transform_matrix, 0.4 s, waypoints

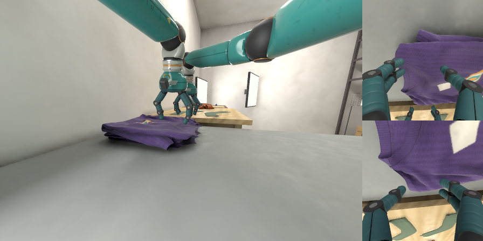R 717 -362 103, 22 -12 -97, 70 71 7, 68, tips 0 -43 146, 12 42 147, -12 42 147. L 554 -214 105, 18 -8 -98, 71 70 7, 73, tips 0 45 146, 12 -45 147, -12 -44 147. Base. Head -28 10. Camera 178 -44 167, 87 -46 -17, -47 -88 0
right matrix: -0.683 0.696 0.222 0.717 0.690 0.714 -0.116 -0.362 -0.240 0.074 -0.968 0.103; gripper: 0.068; thumb: 0.000 -0.043 0.146; index: 0.012 0.042 0.147; middle: -0.012 0.042 0.147
left matrix: -0.684 0.708 0.176 0.554 0.707 0.703 -0.082 -0.214 -0.182 0.068 -0.981 0.105; gripper: 0.073; thumb: 0.000 0.045 0.146; index: 0.012 -0.045 0.147; middle: -0.012 -0.044 0.147
base: 0.000 0.000 0.000
head: -0.489 0.176

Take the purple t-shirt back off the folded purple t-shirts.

right matrix: -0.684 0.696 0.218 0.717 0.688 0.715 -0.124 -0.362 -0.242 0.065 -0.968 0.102; gripper: 0.070; thumb: 0.000 -0.044 0.146; index: 0.012 0.043 0.147
left matrix: -0.682 0.708 0.184 0.554 0.706 0.703 -0.087 -0.214 -0.191 0.071 -0.979 0.104; gripper: 0.070; thumb: 0.000 0.044 0.146; index: 0.012 -0.043 0.147; middle: -0.012 -0.043 0.147
head: -0.487 0.176
